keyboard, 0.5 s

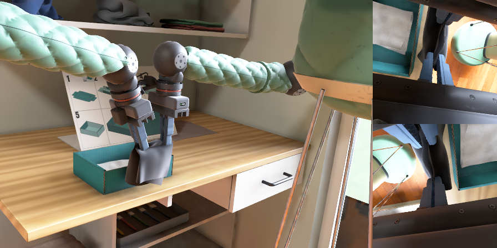R -33 282 909, 0 100 0, -68 0 74, 3. L -91 280 859, 26 94 23, 67 -1 -74, 9. Base. Camera 1221, 2 25 97, 100 -7 0

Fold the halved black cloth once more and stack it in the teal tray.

R> a2 f6 w3 x2 L> a1 f6 w3 x4
